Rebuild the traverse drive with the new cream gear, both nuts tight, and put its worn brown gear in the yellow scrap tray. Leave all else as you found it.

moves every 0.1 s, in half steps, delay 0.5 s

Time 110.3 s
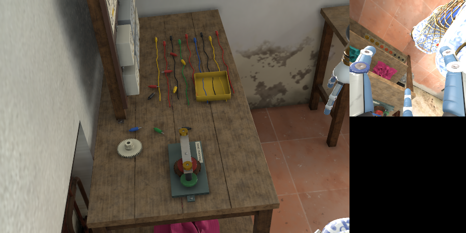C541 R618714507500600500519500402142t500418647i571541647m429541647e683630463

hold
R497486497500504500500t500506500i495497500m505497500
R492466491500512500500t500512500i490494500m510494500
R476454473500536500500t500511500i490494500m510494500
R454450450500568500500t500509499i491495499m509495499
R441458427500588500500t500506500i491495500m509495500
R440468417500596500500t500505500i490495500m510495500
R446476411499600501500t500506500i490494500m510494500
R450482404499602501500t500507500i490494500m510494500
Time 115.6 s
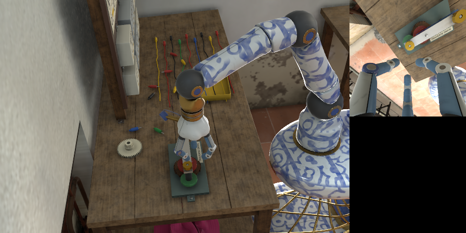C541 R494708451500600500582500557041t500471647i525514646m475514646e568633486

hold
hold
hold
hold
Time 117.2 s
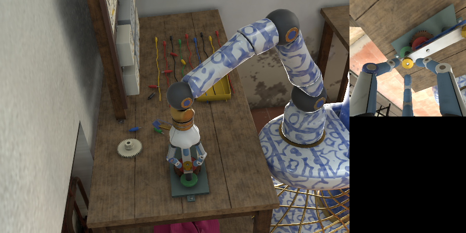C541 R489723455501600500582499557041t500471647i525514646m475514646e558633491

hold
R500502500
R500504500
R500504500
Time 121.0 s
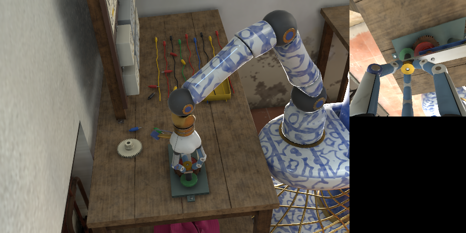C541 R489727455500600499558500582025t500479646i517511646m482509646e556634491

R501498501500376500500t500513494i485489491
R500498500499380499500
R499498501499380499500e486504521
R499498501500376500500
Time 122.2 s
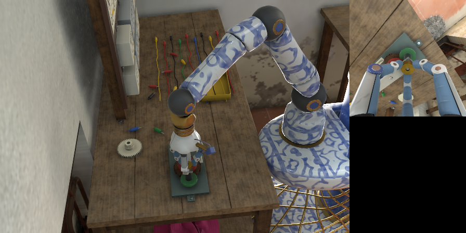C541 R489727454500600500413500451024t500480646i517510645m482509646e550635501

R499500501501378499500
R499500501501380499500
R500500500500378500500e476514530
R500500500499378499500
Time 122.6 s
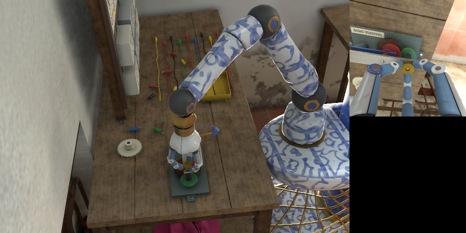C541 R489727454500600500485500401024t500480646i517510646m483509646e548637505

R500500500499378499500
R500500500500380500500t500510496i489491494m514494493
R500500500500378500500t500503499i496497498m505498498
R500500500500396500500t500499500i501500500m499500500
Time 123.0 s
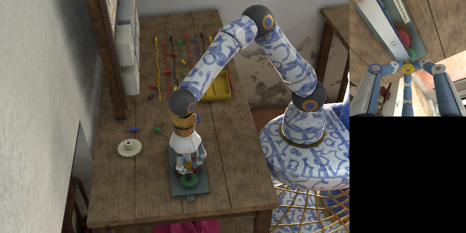C541 R489727454500600500567500426024t500480646i517510645m483509646e544639509

R499500501500476500500t500499500i501501500m499500500
R500500500500564500500t500498500i502500500m499501500
R500500500500610500500t500498500i502501500m499501500
R500500500500620500500t500496500i503502500m498501500
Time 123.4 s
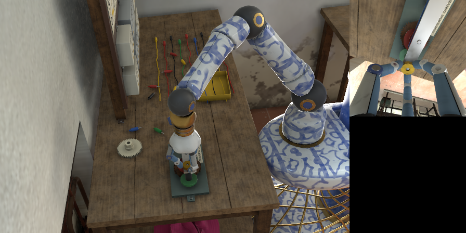C541 R489727455500600500600500506024t500480646i517510646m482510646e539643516

R500498500500618500500t500497500i502501500
R500498500500618500500m498501500e521486478
R500498500500618500500t500499500i501501500m498501500
R500500500500618500500t500499500i502501500m498501500
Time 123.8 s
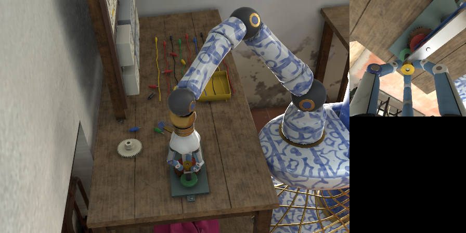C541 R489727455500600500596500527029t500478646i519511646m480511646e538643517

R500500500500618500500t500499500m499501500
R501498501500618500500t500499500i501500501
R501498501500618500500
R500498500500618500500
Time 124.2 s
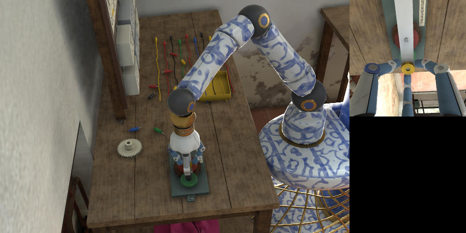C541 R489727455500600499582499443034t500475646i521513646m478512646e543639511

R500500500500618500500
R500500500500618500500
R500500500500618500500
R500500500500618500500
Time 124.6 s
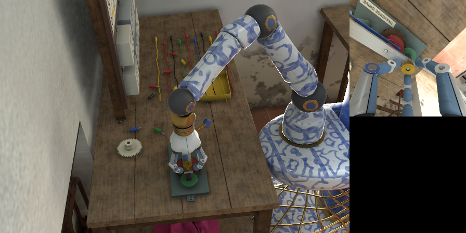C541 R489727455500600499509499400037t500473646i523514646m477513647e547637506

R500498500500618500500
R500498500500616500500
R500500500500618500500e505498490
R500500500500618500500
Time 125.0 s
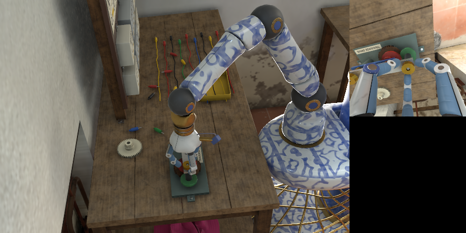C541 R489727455500600499430499429038t500473646i523513647m477513647e550635502

R500500500500618500500
R501498499500618500500
R501498501500618500500
R501500501500618500500
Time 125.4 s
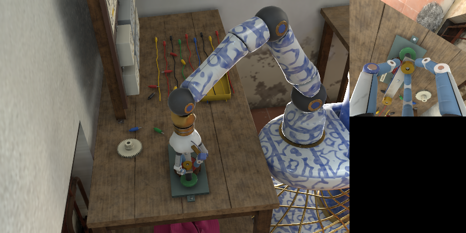C541 R489727455500600500400500508038t500473646i523513647m477513647e552635498

R500500500500618500500
R500500500500620500500t500502500i497498500m502499500
R500498500500618500500t500504500i495497500m504498500
R500500500500610500500t500504500m504498500
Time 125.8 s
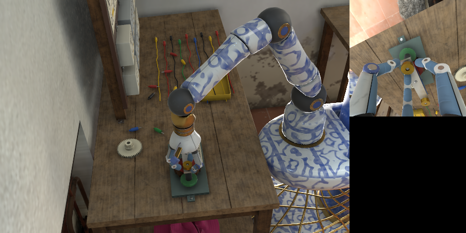C541 R489727454500600500442500581038t500473646i523513647m477513647e554634495

R500500500500570500500t500504500i495497500m504498500
Rt500504500m504498500
R500498500500504500500t500501499i497498498m502499499
Rt500505498i491496496m507496497
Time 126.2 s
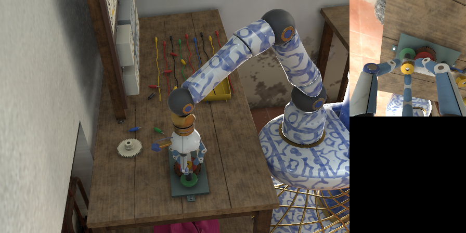C541 R489727455500600499525501597037t500473646i523513647m477513647e555634492

R500500500t500509496i486493493m512493494
R500500500500490500500m512493494
R500498500500450500500t500507497i488493494
R500498500501406501500i489493494m510495495
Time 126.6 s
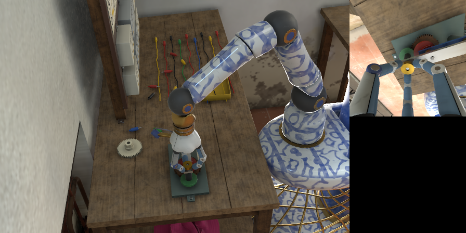C541 R489727455500600499570500571028t500478647i519510647m481511647e557634490

R500498500501382501500
R500498500500378500500t500508497i488493494m512494494
R500498500499380499500t500509496i487492493m513493494e488502519
R500498500500380500500i486492493m513493493
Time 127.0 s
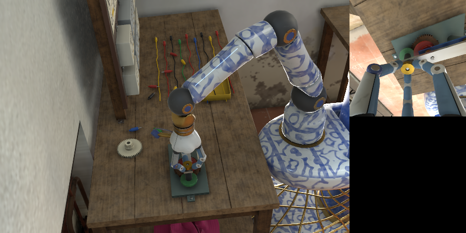C541 R489727455500600499569500573025t500479646i517510647m482510646e556634490

R500498500500380500500
R500498500500380500500i487492493
R499498501500378500500
R500498500500380500500
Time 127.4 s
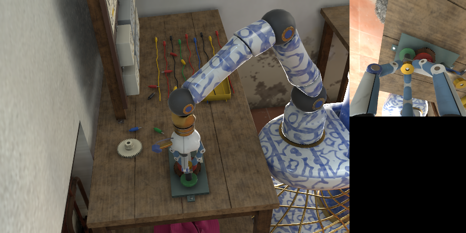C541 R489727455500600500498500600025t500479646i517510646m482510646e555634492

R500500500500380500500
R500500500500378500500
R500498500500378500500m512494494e485506522
R500498500501380499500
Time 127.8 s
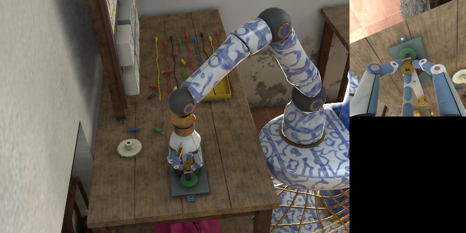C541 R489727455500600500421500562025t500479646i517510646m482510646e553634496

R499498501501378499500
R499500501500380500500
R500500503499380499500
R500498500500380500500
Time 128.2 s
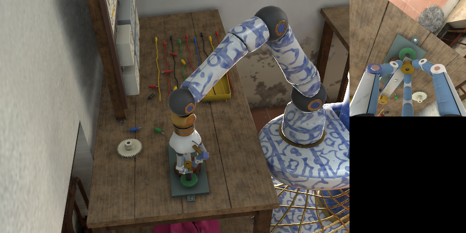C541 R489727454500600499403499477025t500479646i517509646m483510646e552635499

R500498500500380500500
R500500500500380500500e480510526
R499500501500378500500
R500500503500380500500
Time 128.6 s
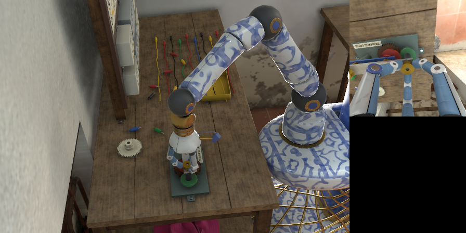C541 R489727454500600500456500410025t500479646i518509646m483510646e548636503

R500500500500380500500
R500500500500380500500
R499500501500380500500
R499500501500378500500t500506497i490494495m509495496e472526534
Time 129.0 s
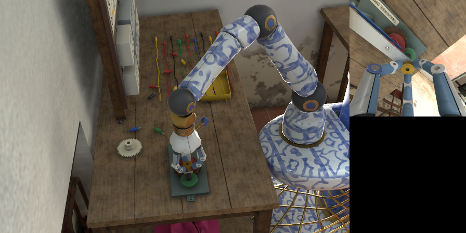C541 R489726454500600500542500409025t500479646i518509646m483510646e545638508

R499500501500378500500t500502499i497498499m503498499
R499500501500396500500t500499500i501500500m500501500
R500500500500478500500t500499500i502500500m500501500
R500500500500566500500t500498500i502500500m500501500
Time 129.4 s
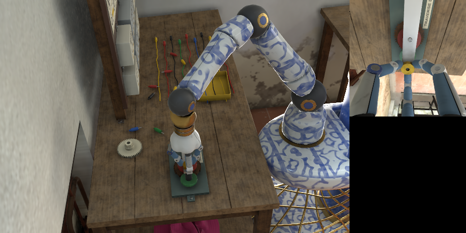C541 R489726454500600500597500475025t500479645i518510646m483510646e541641513

R501500499500612500500t500498500i502501500m499501500
R500500500500622500500t500497500i503502500m498501499
R500498500500622500500t500499500m498501499
R500498500500620500500t500499500i503502500
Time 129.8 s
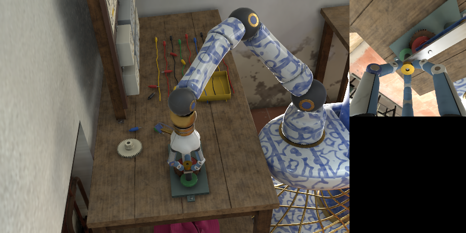C541 R489726455500600500583500556027t500479645i518511647m481511646e536646520

R500498500500622500500t500499501m498501501
R500500500500620500500t500498501
R500500500500622500500m498500501
R500498500500622500500
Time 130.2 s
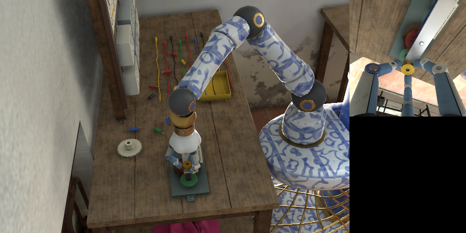C541 R489727455500600500600500494031t500476646i520511647m480512646e540642515

R500498500500620500500t500499500m499500500
R500498500500620500500e512494484
R500500500500622500500
R500500500500620500500
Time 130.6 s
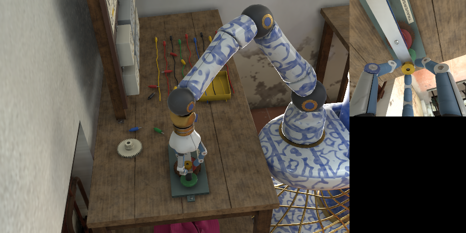C541 R489726455500600500558499419036t500474646i523513647m478514646e545638509

R501500499500620500500
R500500500500620500500
R499498501500620500500
R500498500500620500500
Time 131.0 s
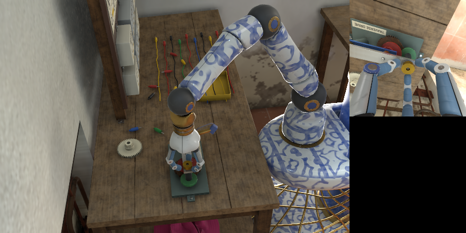C541 R489726455500600499473499404038t500473646i523513647m477513647e548636504

R501500501500622500500
R501500501500622500500
R500500500500620500500
R501498499500620500500
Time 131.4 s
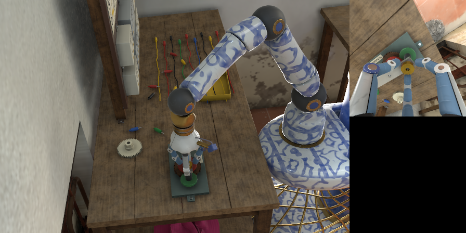C541 R489726455500600499408500461038t500473646i523513647m476513647e551635500

R500498500500620500500
R500500500500620500500
R500500500500620500500e503500492
R500500500501620499500t500502500i497499500m502499500
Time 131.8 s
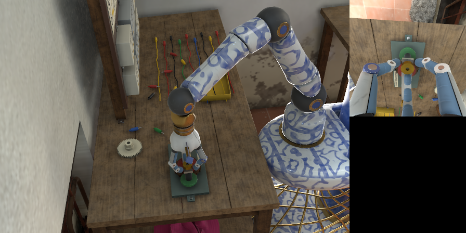C541 R489726455500600499412501547038t500473646i523513647m476513647e553634496

R500498500500620500500t500505500i495498500m504498500
R500500500500612500500m504498500
R501500501500574500500t500505500i496497500m504498500
R500500500t500504500i497498500m504498500
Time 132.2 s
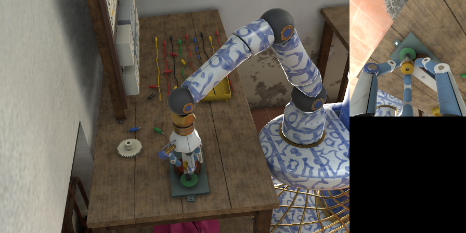C541 R489726455500600499481501598038t500473646i523513647m476513647e555634493

Rt500502499i497498499m503498499
Rt500506497i492495496m508495496
R500500500500492500500t500509495i487492492m512492493
R500500500500450500500t500510496i486492493m512492494
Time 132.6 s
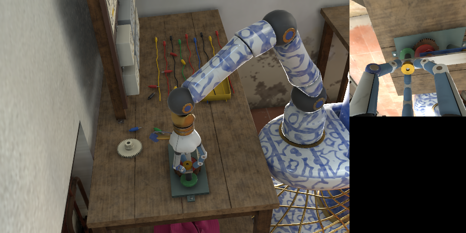C541 R489726455500600499563501578031t500477646i520512647m479512647e556634491

R500498500500406500500
R500498500500384500500i488493494m512494494
R500498500500380500500i489492494m513495494
R501498501500378500500
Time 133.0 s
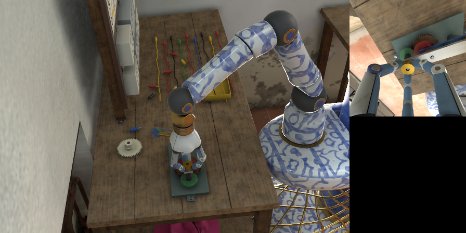C541 R489726455500600499572500570026t500479646i518510647m482511646e556634490

R501498501500378500500
R501498501500380500500
R501498501500380500500
R501498501500378500500e489500521
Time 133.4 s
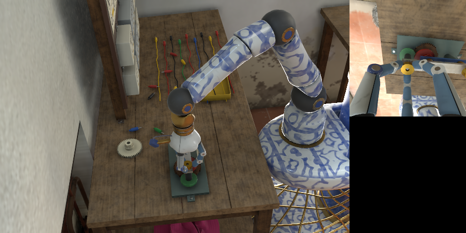C541 R489726455500600499523500597024t500480646i516511646m481509646e555634492

R500498503500378500500
R500498503499378499500
R500498500499380499500
R499498501500380500500
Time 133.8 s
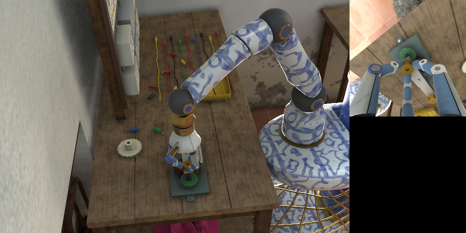C541 R489726454500600500438500579024t500480646i517510646m482510646e554634495

R499498501500378500500
R499498501500380500500
R499498501500378500500
R499500501500380500500e485508525
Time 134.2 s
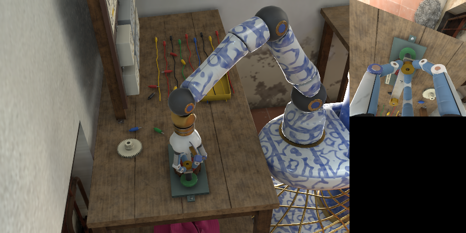C541 R489726454500600500400500501024t500480646i517510646m482510646e552635499

R499500501500378500500
R499498501500380500500
R499500501500378500500
R499500501500378500500
